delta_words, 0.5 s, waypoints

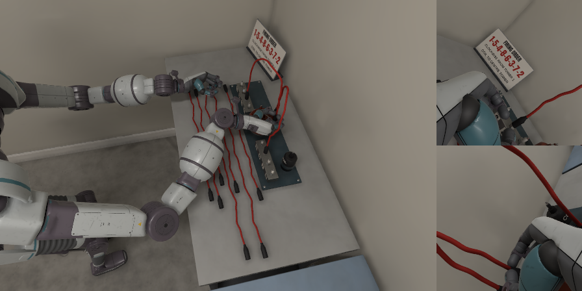R 248 900 716, 70 24 68, 66 14 -74, 0, tips 23 46 133, 27 71 136, 9 56 79. L 5 914 869, 88 24 -41, -39 -12 -91, 8, tips 24 -38 133, 26 -79 135, 9 -54 93. Base. Camera 1835, 0 85 53, 100 0 0

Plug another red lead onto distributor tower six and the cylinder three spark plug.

R down 24 tipnear 1t505524486i505478485m500499501 L right 1 down 1 tipaway 0 close 1t500501500i500500500m500500500 B500500500
